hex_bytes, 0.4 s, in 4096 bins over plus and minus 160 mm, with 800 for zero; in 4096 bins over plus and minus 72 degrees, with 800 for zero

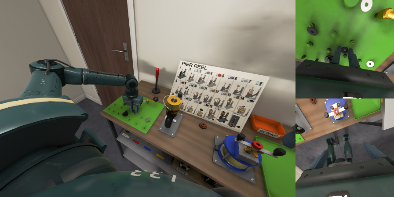R 296 167 52, 0 100 0, 80 0 -60, 110. L -85 472 446, 0 100 0, 93 0 -36, 23. Base. Head 37 40. Camera 484, 0 64 77, 100 0 0

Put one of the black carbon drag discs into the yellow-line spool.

8008008008008008000007F28426A7805802802D5F800800800800800
